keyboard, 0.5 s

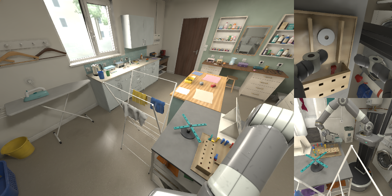R 581 741 243, -26 89 -38, -48 -46 -74, 49, tips 0 -42 172, 30 120 162, 0 31 165, -30 122 159. Base. Camera 1738, 0 58 81, 100 0 0

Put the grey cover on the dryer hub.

> a1 f12 s1 i13 q37 l3 z9 thumb 0 -2 -5 index 0 2 -1 middle 0 8 2 ring 0 2 -1
